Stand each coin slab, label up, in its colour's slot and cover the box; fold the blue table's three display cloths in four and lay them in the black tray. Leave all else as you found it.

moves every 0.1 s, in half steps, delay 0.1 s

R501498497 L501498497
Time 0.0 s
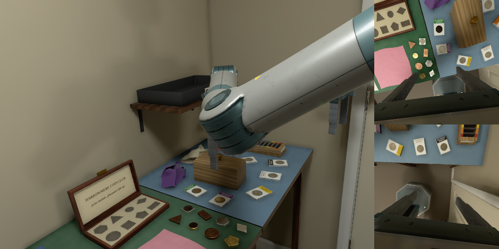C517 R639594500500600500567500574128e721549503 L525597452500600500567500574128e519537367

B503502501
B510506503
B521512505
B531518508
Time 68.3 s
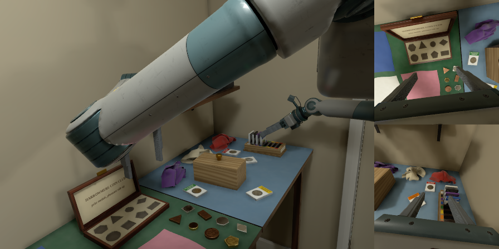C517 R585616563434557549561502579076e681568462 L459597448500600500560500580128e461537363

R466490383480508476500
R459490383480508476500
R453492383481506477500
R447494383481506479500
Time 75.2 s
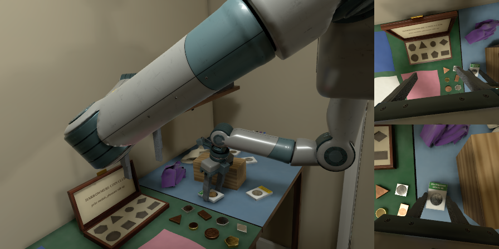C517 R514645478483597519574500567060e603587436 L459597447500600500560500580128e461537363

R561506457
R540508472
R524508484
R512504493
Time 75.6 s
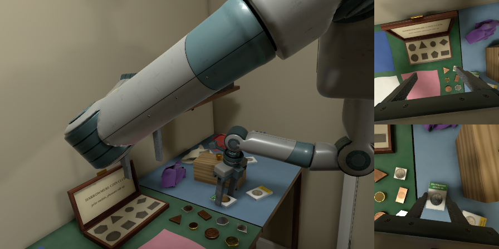C517 R524646471484597519575500567060e614588428 L459597448500600500560500580128e461537363

hold
R504500499
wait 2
R502500499500500500518
hold
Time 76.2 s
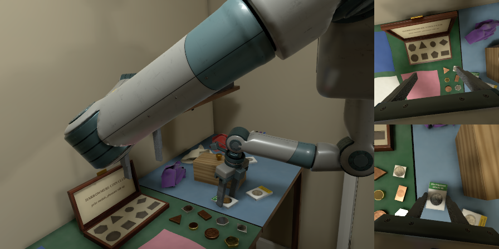C517 R525647471484597519575500567060e615588428 L459597448500600500560500580128e461537363

hold
hold
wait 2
R499498503497500497500
R497496503491500493500
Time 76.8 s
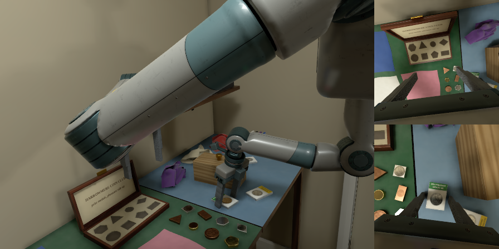C517 R525647471484597518575500567078e615588428 L459597448500600500560500580128e461537363

R494494507483500485500
R491492510479500480500
R492494512476500477500
R492494512474500478500
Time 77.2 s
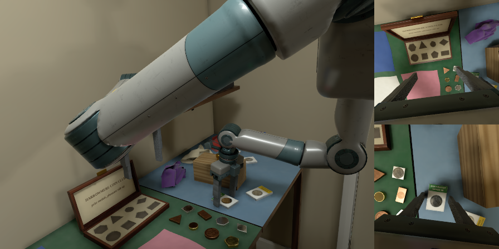C517 R524646472492599509575499567078e608588431 L458597448500600500560500580128e461537363

R492494512474500476500
R492494512474500476500
R489496511474500476500
R492498512474500478500
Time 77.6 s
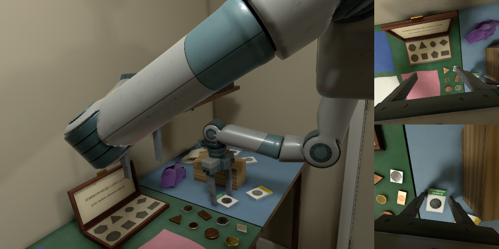C517 R522646474506600493574500567078e595586439 L459597448500600500560500580128e461537363

R493496509479500480500
R497496508483500485500
R497496503490500491500
hold
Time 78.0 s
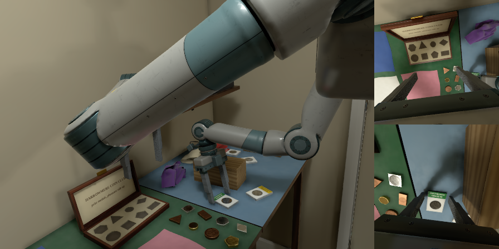C517 R520646476517597481574499567078e584582447 L458597448500600500560500580128e461537363

hold
hold
R503504501
R504508499
hold
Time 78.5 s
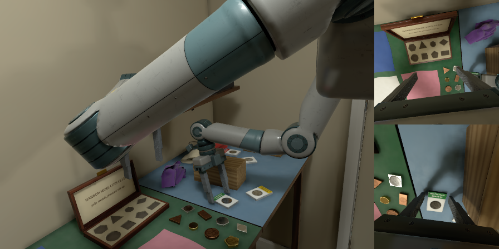C517 R520646476518596480574500567078e583581448 L459597448500600500560500580128e461537363

hold
hold
R503500501500500500494
hold
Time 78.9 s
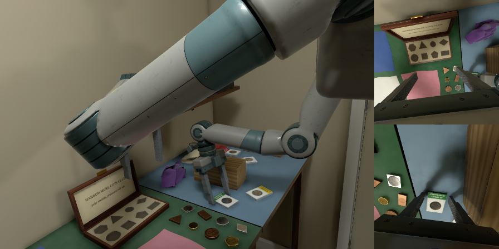C517 R520647475518596480575500567078e583581448 L459597448500600500560500580128e461537363

hold
R503500501500500500494
hold
R502500499500502500494
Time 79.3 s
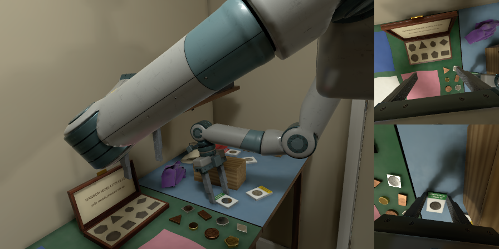C517 R520647476518596480574500567066e583581448 L459597448500600500560500580128e461537363

hold
R502500499500500500494
hold
R503500501500500500494
hold
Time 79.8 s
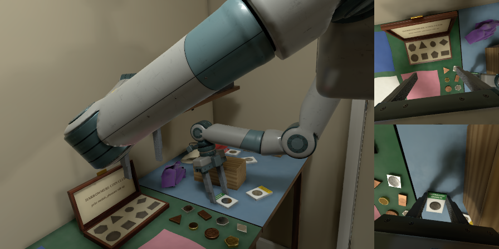C517 R520647476518596480575500566059e583581448 L459597448500600500560500580128e461537363

hold
R504490499504500505500
R504480499507498508500
R505466496514498514500
R507456495518496519500
R509448496519496523500
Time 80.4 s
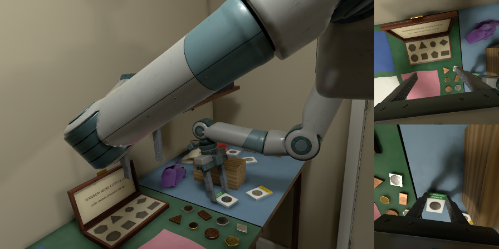C517 R520644476514598484574500567059e586582446 L458597448500600500560500580128e461537363

R515444499519496523500
R524438501521496526500
R535432502524496529500
R545428504527496530500
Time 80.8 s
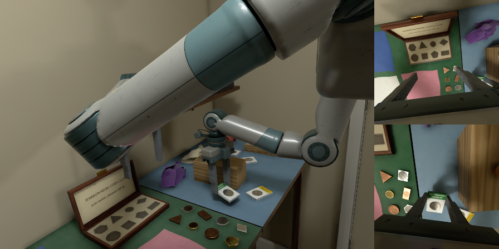C517 R522635475501600496573502569059e596586440 L459597448500600500560500580128e461537363

R551430510527496530500e604514481
R557436525527496530500
R561444541527494530500
R569454561527494530500
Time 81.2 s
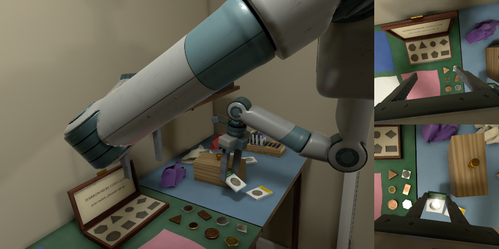C517 R530623477483598512570504571059e614588435 L459597448500600500560500580128e461537363

R573464579526496529500
R576474591523496527500
R574478598523496526500
R575482600523496526500
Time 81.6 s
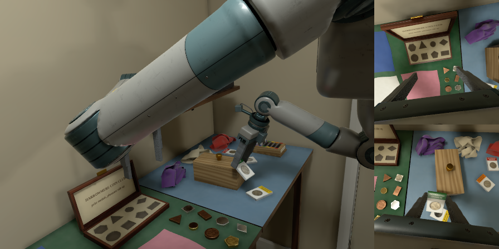C517 R542617489466590526568505574059e636588437 L459597448500600500560500580128e461537363

R575482600523496526500
R575482600523498526500
R573482600523498526500
R571484601523498526500
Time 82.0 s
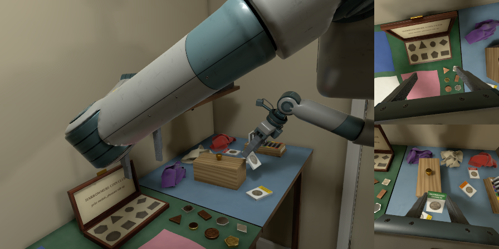C517 R555614506452580536565505576059e659582443 L459597448500600500560500580128e461537363

R569486602523496526500
R568488605522496524500
R565490608521498522500
R563494609521498520500
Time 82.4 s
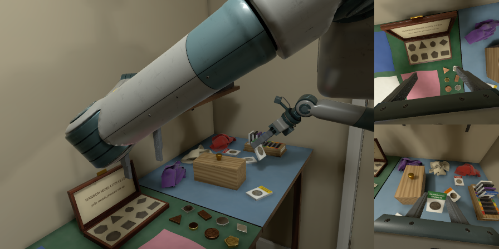C517 R567612524441567544563504578059e679572448 L459597448500600500560500580128e461537363

R561496607519498521500
R559498608519498521500
R557498609519498521500
R558498611519498521500
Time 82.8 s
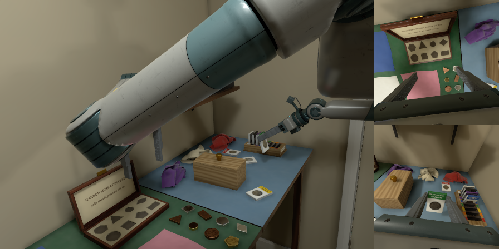C517 R578612542432554550561503579059e690562458 L459597448500600500560500580128e461537363

R557498609519498521500
R557498609519498521500
R556498607519498521500
R550504601517498517500
